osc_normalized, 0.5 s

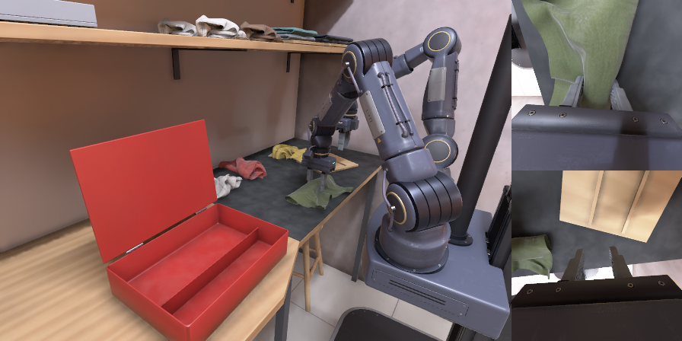R 389 -321 121, 0 0 -100, -11 -99 0, 40. L 398 -74 26, 1 0 -100, 99 -14 1, 40. Base. Camera 57 845 471, 51 -77 -38, -83 -56 2

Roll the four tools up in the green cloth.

[0.000, 0.000, 0.000, 0.000, 0.000, 0.000, 0.28, -0.022, 0.004, 0.082, 0.000, 0.003, -0.001, 0.41, 0.000, 0.000, 0.000]
